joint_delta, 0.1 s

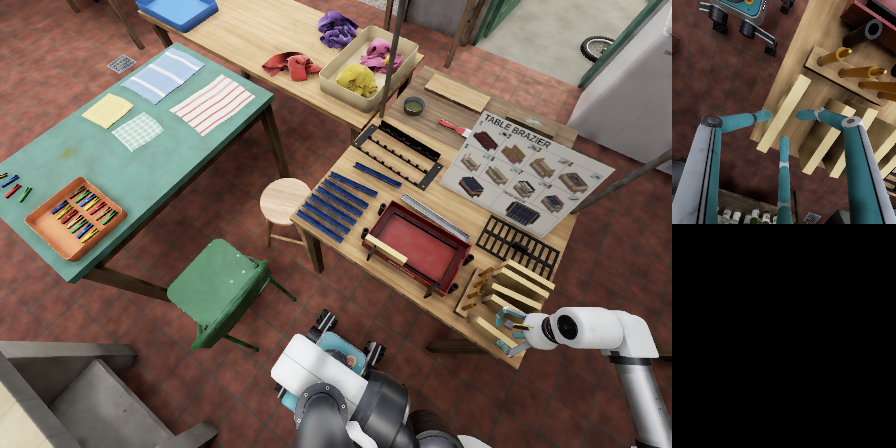R joints 108 85 -100 117 -88 92 -141, 398 -373 88, 0 0 -100, 99 -13 0, 44, tips 0 -29 200, 24 14 199, -24 15 199. Torso joints 290. Base. Camera 101 22 972, 34 22 -91, 53 -85 -1

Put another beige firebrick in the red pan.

R475498487495487472502499t500500500i499500500m501500500 B500500500
